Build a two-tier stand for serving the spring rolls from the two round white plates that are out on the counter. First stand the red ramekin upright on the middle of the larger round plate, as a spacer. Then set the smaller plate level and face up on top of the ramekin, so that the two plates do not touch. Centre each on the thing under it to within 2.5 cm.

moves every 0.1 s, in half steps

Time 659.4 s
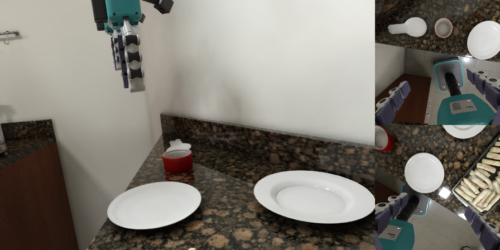C513 R473511369500600500529500404116e371419357 L448501455500600500529500404116e343418442

R497496501 L497498501500500500460
R498502511501498498500 L498502503496500499460
R498512528502496497500 L498508506491500496460
R498526552504494491500 L499520512482500495460
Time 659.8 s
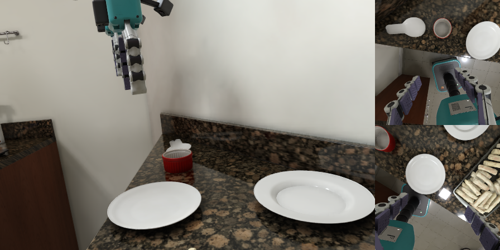C513 R473512372501600501531500405116e371419357 L448502455501600497529496404070e343418442

R500540578506490487500 L499530519474500492460
R500548595507488486500 L499540523466502489460
R501554605509486484500 L499544526462502488468
R500556609509486484500 L499546526460502487500
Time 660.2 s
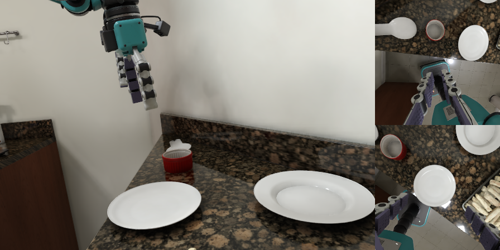C513 R474522389510599505538501407116e373419360 L448510459507597476528475407019e345419445

R500558609510486482500 L501544527460500487500
R500558609510486482500 L500544524462500488500
R500558609510486482500 L500544524462502488500
R500556609511486484500 L500544524462502488500
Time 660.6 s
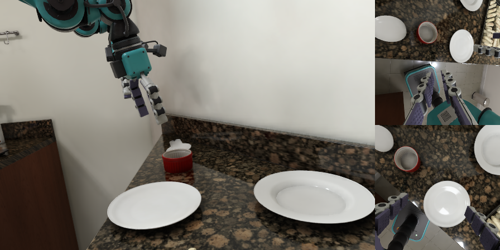C513 R475532406519598510545501411116e378421365 L449518463513589455525454415019e352422451

R500556609511486484500 L501544527460502487500
R501556608511486484500 L501544527460502487500
R501558608510486482500 L499544526460502487500
R503562604510486482500 L500544524461502490500
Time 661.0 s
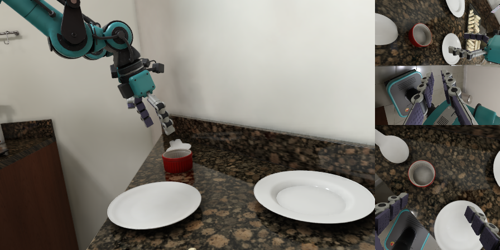C513 R476544428529594519553501415116e385425373 L449527469519571432519430431019e362428462

R506566601510486482500 L500542524464502489500
R511572593509488487500 L501536520470500491500
R516576579 L500526514476500493500
R518572559 L498514506483500496500
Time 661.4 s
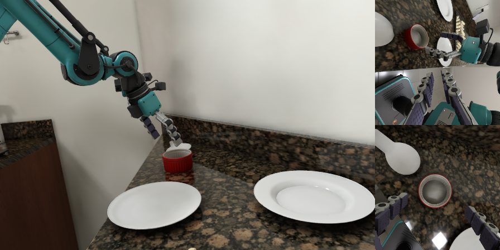C513 R479558445534591524558500419116e394433384 L450534473522556420515417446019e370437473

R518560534
R513540514
R505518503
L497496498
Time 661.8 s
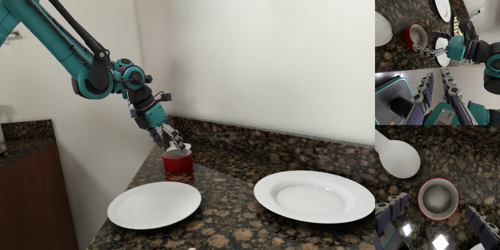C513 R481565448534591525558500419116e400440390 L450534473522554419514416448019e372439475

hold
hold
hold
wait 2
R499494494 L499494494
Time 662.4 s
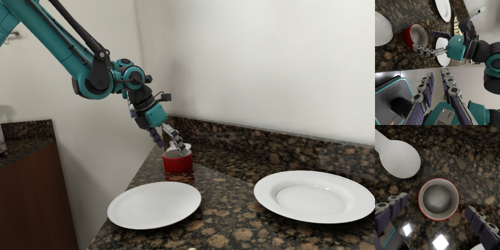C513 R481565448534591525558500419116e400440390 L450535473522554419514416448019e372439475

R499492494
L499494494
hold
hold
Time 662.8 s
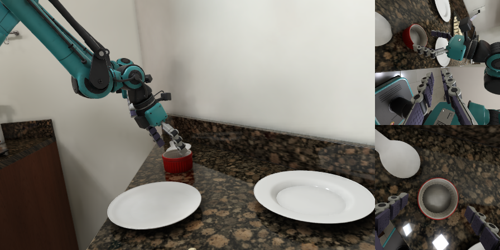C513 R481565448534591525558500419116e400440389 L450534473522554419514416448019e372438475

hold
R503508499
R506518502
R509526504
R511528505
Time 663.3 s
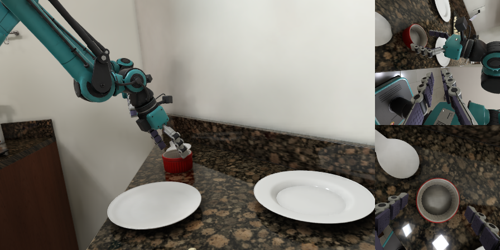C513 R482568449534591525558500419116e402442391 L450534473522554419514416448019e372438475

R511528505
R509524504
R506514502
hold
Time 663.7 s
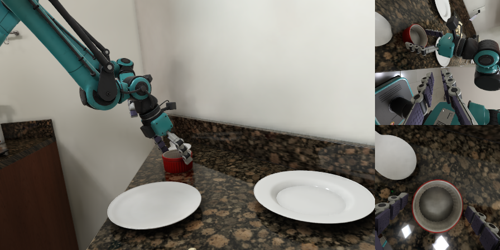C513 R484572450534591525558500419116e405446393 L450534473522554419515416448019e371438475

hold
R497498498500500500460
hold
hold
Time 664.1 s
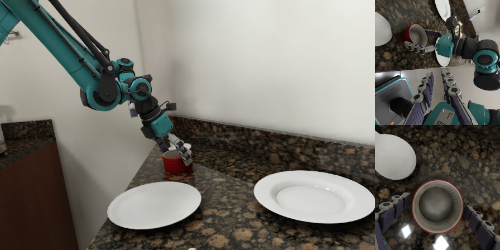C513 R484573450534591525558500419101e405446393 L450534473522554419514416448019e371438475

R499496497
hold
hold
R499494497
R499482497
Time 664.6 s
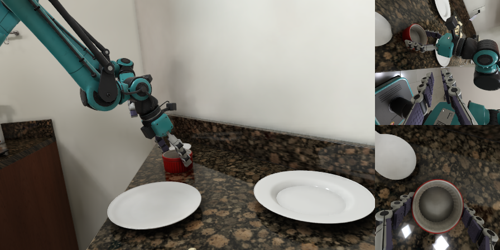C513 R484573450534591525559500419091e405446393 L450534473522554419514416448019e372438475

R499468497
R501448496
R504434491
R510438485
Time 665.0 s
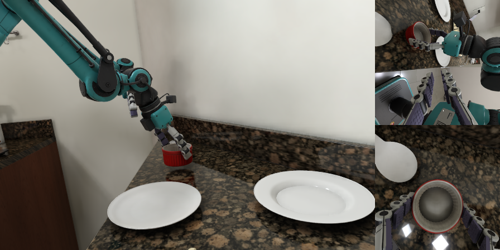C513 R484566450534591524559500419092e402442390 L450534473522554419514416448019e371438475

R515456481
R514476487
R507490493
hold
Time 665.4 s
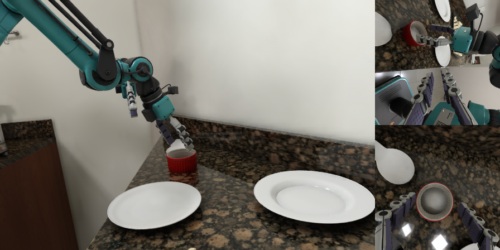C513 R487560447534591525558500419093e400439388 L450534473522554419514416448019e372438475

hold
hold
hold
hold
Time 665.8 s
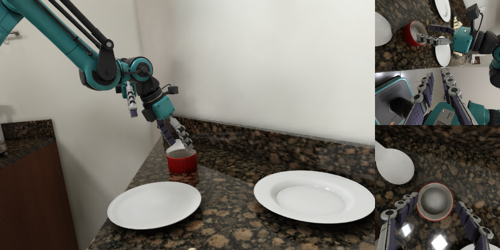C513 R487560447534591525558500419077e400439388 L450534473522554419514416448019e371438475

hold
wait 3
R499498497500500500540
hold
hold
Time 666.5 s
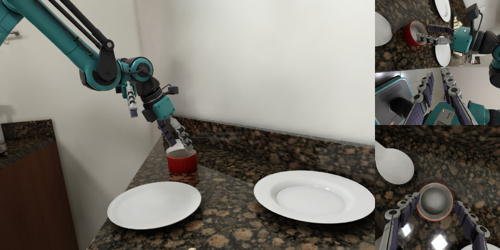C513 R487561447534591525558500419078e400439388 L450534473522554419514416448019e372438475

hold
R497496498
hold
hold
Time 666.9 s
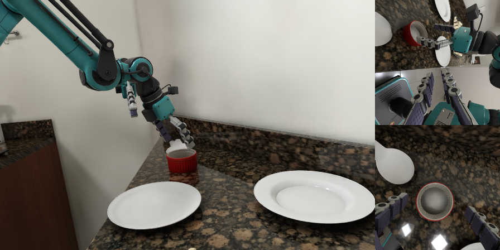C513 R487560447534591525558500419116e400439388 L450534473522554419514416448019e371438475

R495506497
R491520496
R491536499
R499548504
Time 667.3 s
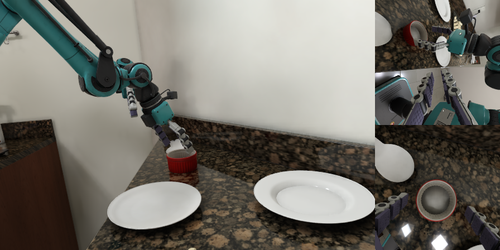C513 R486565447534591525558500419116e402441389 L450534473522554419514416448019e372438475

R507548507
R512542508
R508528506
hold
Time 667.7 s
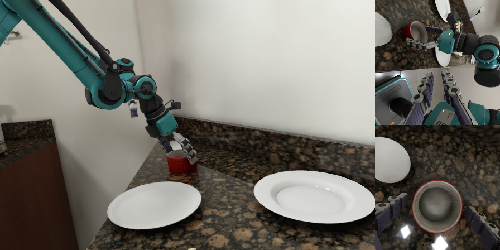C513 R487572449534591525558500419116e406447392 L450534473522554419515416448019e371438475

hold
R498498496501500498460
hold
hold
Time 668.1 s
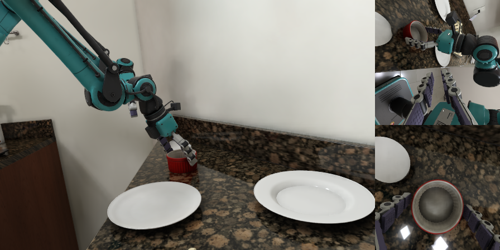C513 R487573449535590525558500419098e406447392 L450534473522554419514416448019e371438475

R499496497
hold
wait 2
R498488499
R498474499
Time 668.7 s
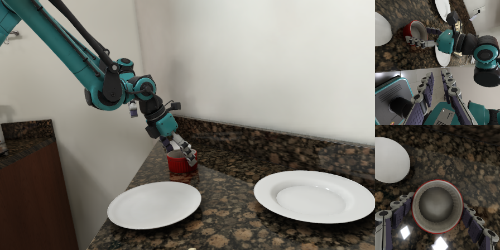C513 R488572449535590525558500419092e406447392 L450534473522554419515416448019e371438475

R501454496
R503438492
R509436487500500500500
R514448483
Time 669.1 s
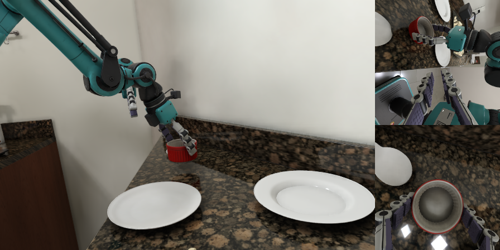C513 R488564448534591525559500419092e403442389 L450534473522554419514416448019e371438475

R514468483
R508484488
hold
hold
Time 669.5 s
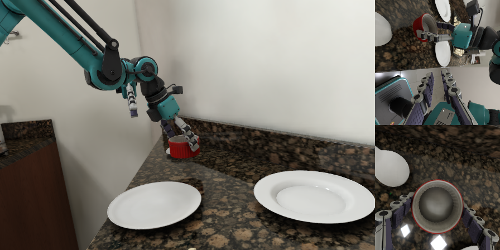C513 R490560446534591525559500419092e402440387 L450534473522554419515416448019e372438475

hold
hold
R513496485500502500500 L500502490
R530496467500506500500 L502506482
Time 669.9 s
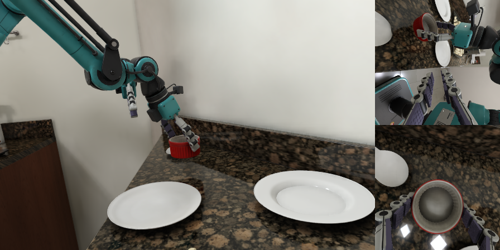C513 R491560445535591524558500418092e402440387 L450535472522554419514416448019e372438475

R555496445500512500500 L506514470
R572494428500516500500 L510520461
R584494417501520498500 L511526452
R590494411501522498500 L513530446
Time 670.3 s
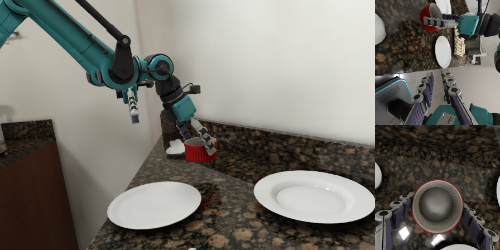C513 R502560435536591521551500414092e407442383 L451538467522554419514416448019e374439474

R591494410501522498500 L515534440
R591494410500522500500 L514538437
R591496410498522499500 L515538435
R591494410498522499500 L514538437
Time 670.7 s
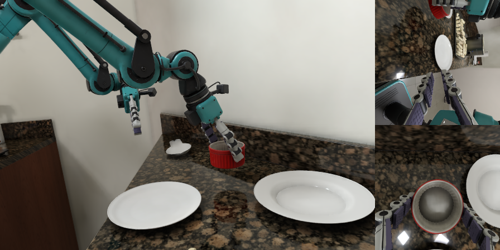C513 R519560419538591517539500408092e414447378 L454545456522554419515416448019e379442471

R591494410499520497500 L516538438
R590494411501520498500 L514538437
R590494411501520498500 L514538437
R590494411500522500500 L516538438
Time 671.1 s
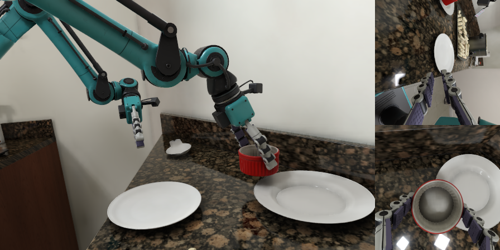C513 R536560403540591512527501404092e421453372 L457553444522554419514416448019e385446468

R590494411498522499500 L516538438
R589498413499520497500 L516536438
R578516422499514497500 L515536440
R563534437499508497500 L514534441
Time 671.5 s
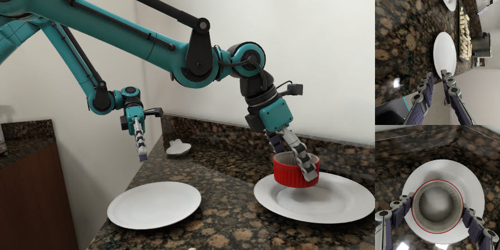C513 R553562385541591506514500401092e429464367 L461561432522554419515416448019e391450464

R539544461 L512532447
R517544482 L509526455
R502536497 L505520467
R496524502 L503512478
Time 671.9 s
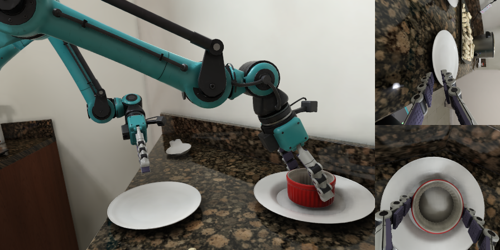C513 R557570381542591506513500401092e433472365 L463566424522554419514416448019e395455460

R496512502 L501506488
hold
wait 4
L499498502
L498498503
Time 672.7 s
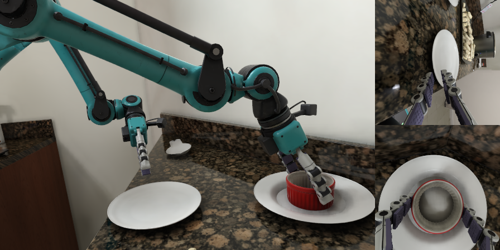C513 R557571381542591506513500401092e434473365 L463567423522554419514416448019e396456459

hold
hold
hold
R497496501
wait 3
R497494501
hold
hold
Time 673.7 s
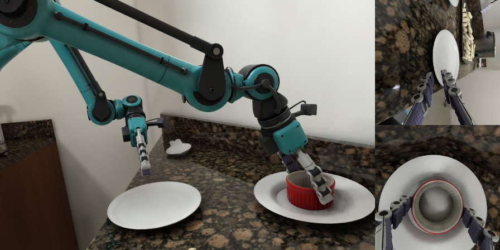C513 R557571382542591506514500401092e433473365 L463567423522554419515416448019e396456460

hold
hold
R497496501500500500518
hold
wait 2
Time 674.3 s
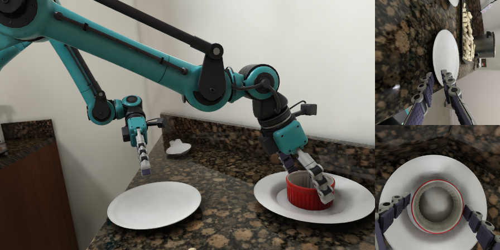C513 R557571382542591506514500401110e433473365 L463567423522554419514416448019e396456460

hold
hold
R496490499 L499498497
R488476499 L500502493
R476454496500502500500 L503508485
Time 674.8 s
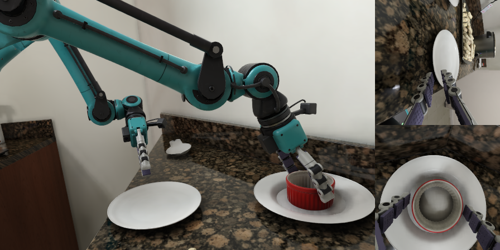C513 R557570381542591506514500401110e433472365 L463568423522554419515416448019e396456459

R465430491 L505514475
R455418477500504500500 L507518468
R451414454500510500500 L507520468
R453426431500514500500 L507516473
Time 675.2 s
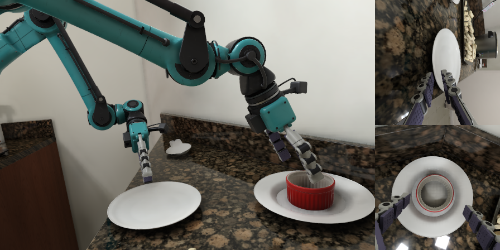C513 R551559379542591505512500401110e426459363 L465571418522554419515416448019e399459457

R455444411500516500500 L506512477
R459460401500516500500 L504508483
R463468399500516500500 L503508485
R468474412500512500500 L502506487
